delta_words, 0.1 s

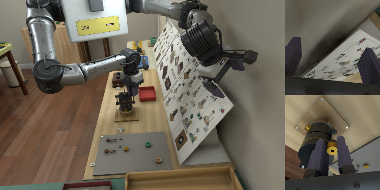R -70 478 797, 0 100 0, 86 0 -50, 17. L 242 284 517, 60 79 13, -65 57 -50, 94. Base. Camera 1415, -3 53 85, 100 5 0

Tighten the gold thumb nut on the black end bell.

R down 1 near 1 tipaway 0 close 17 L right 0 B500500500
